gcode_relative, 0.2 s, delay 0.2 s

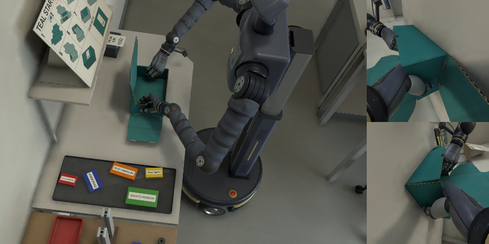R 475 -162 25, 56 9 -82, -7 100 7, 5, tips 13 35 124, 21 54 125, 4 56 124, -13 55 121, -27 55 109. L 483 61 34, 81 8 -58, 1 99 14, 0, tips 15 -38 124, 21 -52 126, 4 -49 124, -12 -44 121, -27 -47 109. Base. Camera 329 1092 1531, -3 -55 -83, -99 -10 10

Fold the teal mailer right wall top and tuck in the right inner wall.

T1 G91 G1 X-0.4 Y-0.2 Z-2.5 A-1.9 B-0.2 C-1.5 S0.0
T1 M100 (index) 0.5 1.5 1.0
T2 G91 G1 X0.0 Y0.0 Z0.0 A0.0 B0.0 C0.0 S0.3
